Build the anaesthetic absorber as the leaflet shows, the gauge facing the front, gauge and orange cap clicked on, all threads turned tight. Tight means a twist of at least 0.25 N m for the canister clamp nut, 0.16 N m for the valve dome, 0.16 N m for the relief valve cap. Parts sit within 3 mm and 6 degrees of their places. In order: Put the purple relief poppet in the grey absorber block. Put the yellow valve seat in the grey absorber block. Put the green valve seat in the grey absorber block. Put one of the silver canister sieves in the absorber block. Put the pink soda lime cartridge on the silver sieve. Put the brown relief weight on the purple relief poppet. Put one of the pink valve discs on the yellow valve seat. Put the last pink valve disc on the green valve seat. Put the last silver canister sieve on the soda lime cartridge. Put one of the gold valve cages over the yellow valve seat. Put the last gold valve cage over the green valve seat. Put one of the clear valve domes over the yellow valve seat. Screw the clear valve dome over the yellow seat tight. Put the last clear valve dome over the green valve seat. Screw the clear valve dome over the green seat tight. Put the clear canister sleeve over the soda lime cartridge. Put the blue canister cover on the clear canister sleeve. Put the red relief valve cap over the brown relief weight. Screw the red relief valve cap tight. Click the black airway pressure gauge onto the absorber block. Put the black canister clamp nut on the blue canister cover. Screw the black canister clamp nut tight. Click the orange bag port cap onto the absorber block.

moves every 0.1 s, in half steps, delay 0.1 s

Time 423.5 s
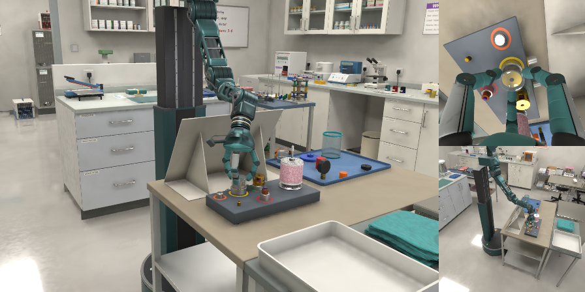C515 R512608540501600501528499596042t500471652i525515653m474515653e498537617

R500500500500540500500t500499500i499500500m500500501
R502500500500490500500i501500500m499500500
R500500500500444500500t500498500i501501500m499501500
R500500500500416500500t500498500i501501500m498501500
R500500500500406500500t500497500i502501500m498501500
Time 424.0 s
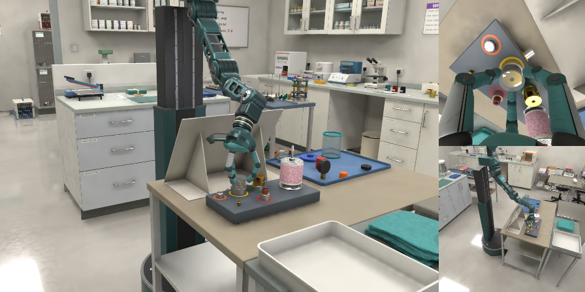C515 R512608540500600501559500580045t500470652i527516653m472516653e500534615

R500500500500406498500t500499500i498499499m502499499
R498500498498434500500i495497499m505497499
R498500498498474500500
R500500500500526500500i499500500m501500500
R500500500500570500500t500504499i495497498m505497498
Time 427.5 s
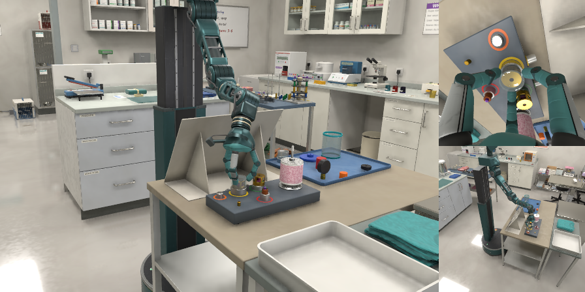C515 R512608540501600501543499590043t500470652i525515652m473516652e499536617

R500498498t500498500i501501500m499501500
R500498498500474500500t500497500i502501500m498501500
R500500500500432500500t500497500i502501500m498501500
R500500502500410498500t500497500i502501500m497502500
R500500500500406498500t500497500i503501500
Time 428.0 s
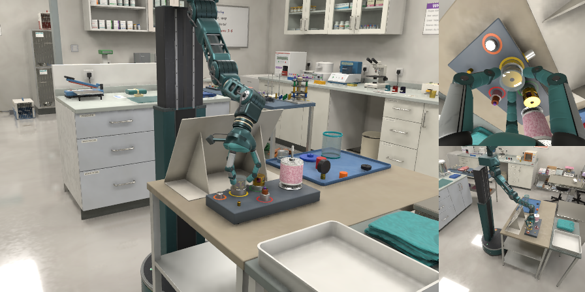C515 R512608540500600501548499587048t500468652i527516653m472516652e500535615

R500500498498412500500t500502501i497498500m503498500
R498500498498446500500i495497500
R498500500498490500500t500504500i495497500
R500500500500542500500t500505500i499500500m501500500
R500502500500578500500t500505500
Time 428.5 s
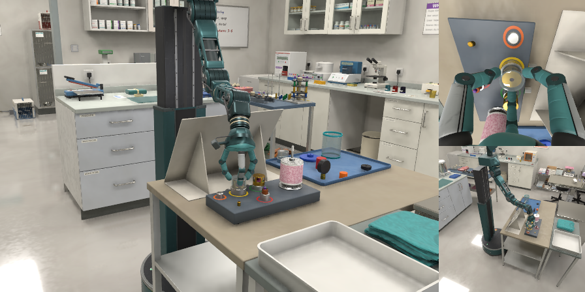C515 R512608540500600500495500600046t500469653i526515653m472516653e494541621

R502500500500594500500t500501499i497498498m503498499
R502502500500598500500t500504498i491495497m507496498
R500500500500578500500t500502499i495497499m504498499
R500498500500538502500t500500501i501500501m499501501
R502498500500490500500t500499501i502501500m498501500
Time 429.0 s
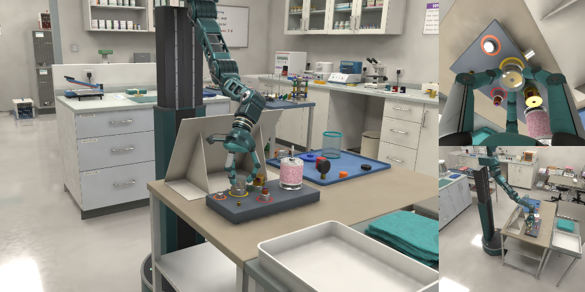C515 R512608540501600500564500577044t500471652i526515653m473516652e502531613

R502500500500444500500t500498500i502501500m498501500
R500502500500416500500t500497500i502501500m497502500
R498500500500406500500t500497500i503502500m497502500
R498500500500406500500t500503500i497498500m502499500
R498500498498434500500t500506500i494497500m505497500
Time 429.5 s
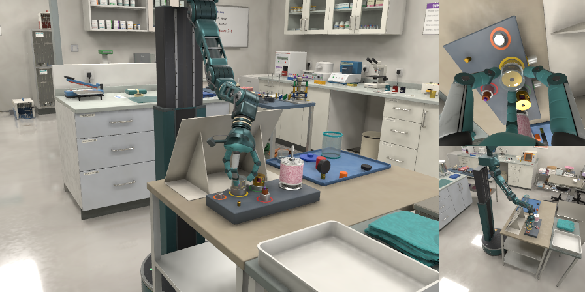C515 R512608540500600501521499598051t500467653i529517653m470518653e497539619

R498500498498476500500m505497500
R500500500500526500500t500501500i498499500m505497500
R500502502502570500500t500504498i495497497m504497498
R502502502502592500500t500507497i491495496m508495497
R502500500500596500500t500511496i487492494m512493495
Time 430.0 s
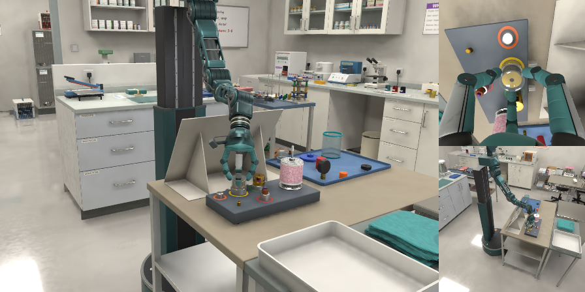C515 R512608540500600500516500599044t500470653i526515653m472516653e496540619

R500498500498586500500t500507498i492495497m508496497
R500498500498552502500t500501500i498499500m501499500
R502498500500506502500t500498501i501501501m499501501
R502498500502456500500t500497500i502501500m498501500
R500500500502422500500t500497500i502501500m498501500
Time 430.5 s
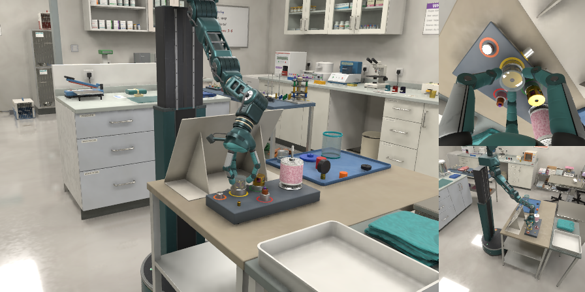C515 R512608540500600500566500575045t500470653i526515653m472516653e502530612

R498500500500408500500t500497500i502501500m497502500
R498500500498404498500t500495500i505503500m496503500
R500500498498424500500t500506499i494497499m505497499
R498500498498462500500m505497499
R500500500500512500500t500506499i494497499
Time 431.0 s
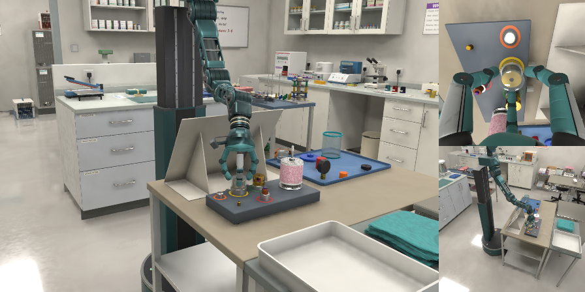C515 R512608540500600500502500600053t500465653i530517653m469518653e494541620

R500502502502558500500t500501500i498499499m501500500
R500502502502586500500t500504499i494497498m505497499
R500502500500596500500t500508497i490494496m509495497
R500500500500594502500t500510497i488493496m512493496
R500500500498562502500t500509497i488493495
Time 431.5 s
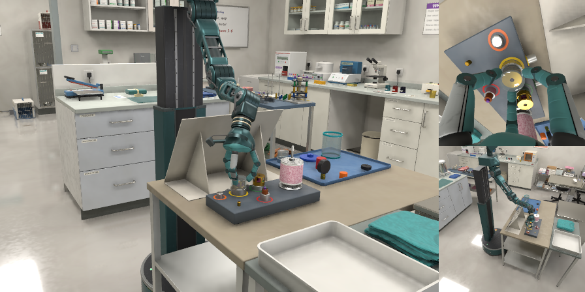C515 R512608540501600501545499589043t500471652i526515653m473516652e499536616

R500498500498526502500
hold
hold
R500500500t500506498i491495497m509495497
R502500500502494498500t500502499i496498499m503498499
